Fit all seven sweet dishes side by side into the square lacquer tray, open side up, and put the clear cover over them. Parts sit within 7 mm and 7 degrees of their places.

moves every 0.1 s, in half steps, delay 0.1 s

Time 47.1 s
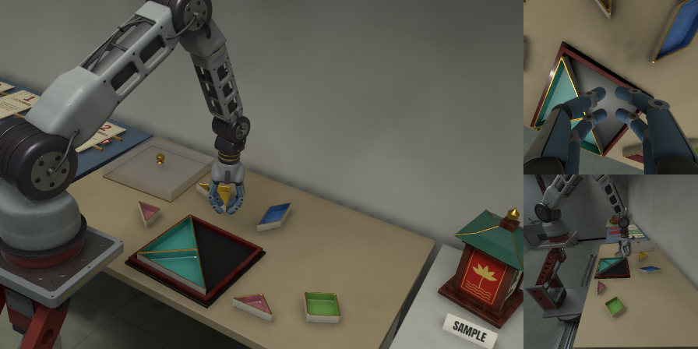C531 R492727579500600500600500496012t518486647i518514646m482514646r482486646e460583545

B501544456
B499540460
B498534465
B498529470
B498523475
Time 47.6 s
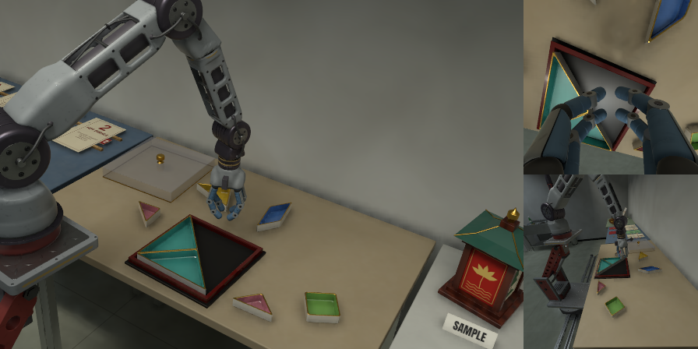C531 R492727573500600500599500484012t518486647i518514646m482514646r482486646e455583543

B498518480
B498512486
B499507492
hold
hold
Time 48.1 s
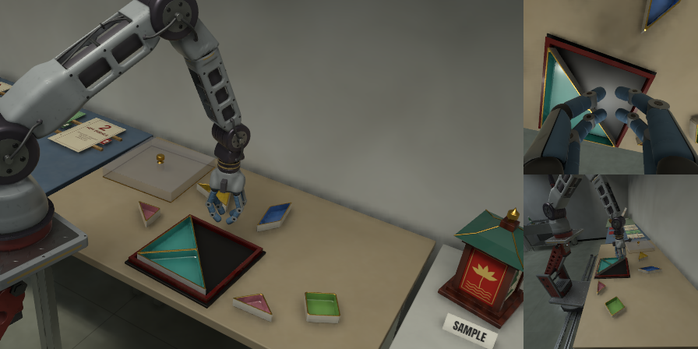C531 R492727570500600500598500479012t518486647i518514646m482514646r482486646e454583542

hold
hold
R508506479500496500500
R515512454500488500500
R528518422500472500500
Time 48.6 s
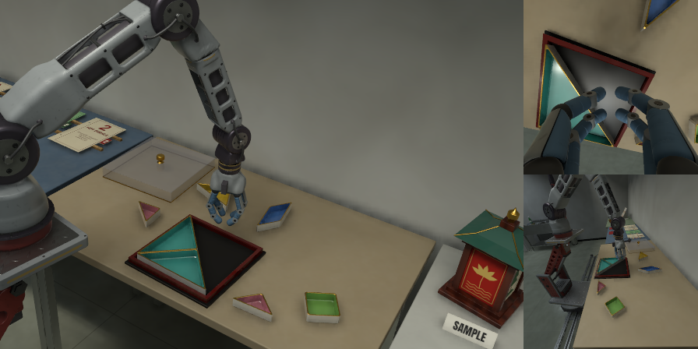C531 R494729564500600500599500485012t518486647i518514646m482514646r482486646e456583539

R536520401500454500500
R543524381500442500500
R543524376500436500500
R546526373500434500500
R545526375498434499500
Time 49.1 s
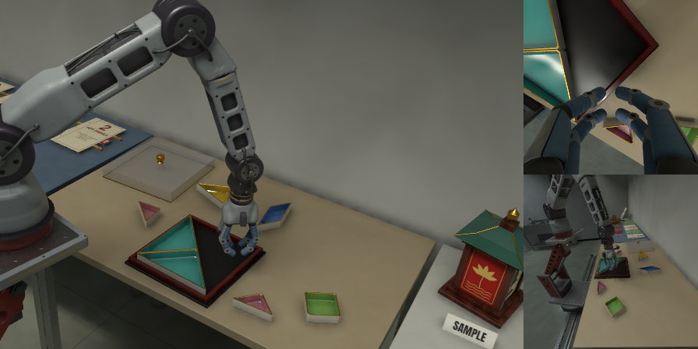C531 R505735533500600501593500537012t518486647i518514646m482514646r482486646e467586521

R542530378498434499500
R538534387498432499500
R532536410500434500500
R522532437500438500500
R513524465498448499500
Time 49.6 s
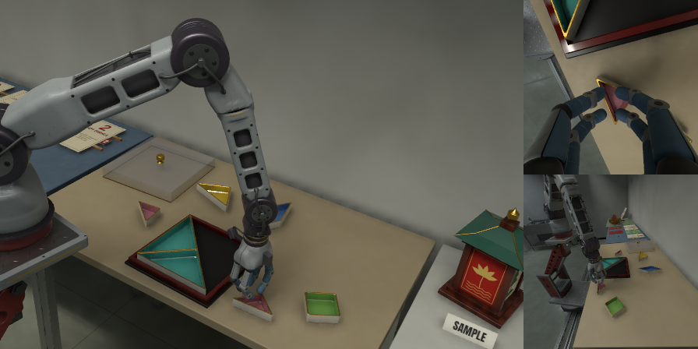C531 R513742510500600501562499578012t518486647i518514646m482514646r482486646e476593504

R507516483498460499500
R503508495498476499500
R502504497500490500500
hold
hold
